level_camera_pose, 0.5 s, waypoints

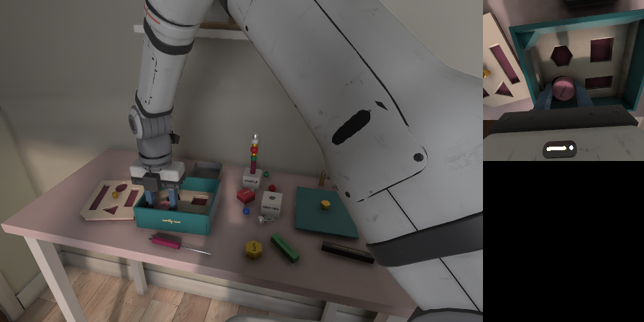R -175 432 514, 1 100 0, 99 -1 -14, 43. Base. Camera 468, 2 50 87, 100 -4 0
R456608378501600500599499486043 B500500500

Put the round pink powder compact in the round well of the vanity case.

R455610378500600500599500486041
